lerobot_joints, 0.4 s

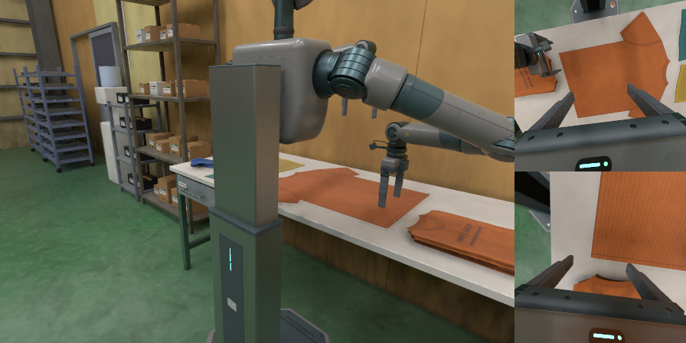R joints 53 54 -82 132 -121 88 -15, 400 -249 911, 0 0 -100, 100 3 0, 128. L joints 97 14 -83 104 98 -97 91, 522 -24 1203, 0 0 -100, 0 100 0, 128. Torso joints 849. Base. Camera -703 -687 1356, 65 70 -30, 73 -69 -1
{"right_j1.pos": 52.7, "right_j2.pos": 54.5, "right_j3.pos": -81.6, "right_j4.pos": 132.2, "right_j5.pos": -120.9, "right_j6.pos": 87.6, "right_j7.pos": -14.8, "right_grip.pos": 100, "left_j1.pos": 96.7, "left_j2.pos": 13.9, "left_j3.pos": -82.7, "left_j4.pos": 104.0, "left_j5.pos": 98.4, "left_j6.pos": -97.1, "left_j7.pos": 91.0, "left_grip.pos": 100, "t1.pos": 848.7, "forward.pos": 0.0, "left.pos": 0.0, "turn_left.pos": 0.0}

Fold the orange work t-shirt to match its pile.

{"right_j1.pos": 52.8, "right_j2.pos": 54.4, "right_j3.pos": -81.7, "right_j4.pos": 132.5, "right_j5.pos": -120.9, "right_j6.pos": 88.0, "right_j7.pos": -14.5, "right_grip.pos": 100, "left_j1.pos": 96.2, "left_j2.pos": 14.6, "left_j3.pos": -82.8, "left_j4.pos": 105.0, "left_j5.pos": 98.1, "left_j6.pos": -96.9, "left_j7.pos": 90.2, "left_grip.pos": 100, "t1.pos": 848.6, "forward.pos": 0.1, "left.pos": -0.2, "turn_left.pos": 0.0}
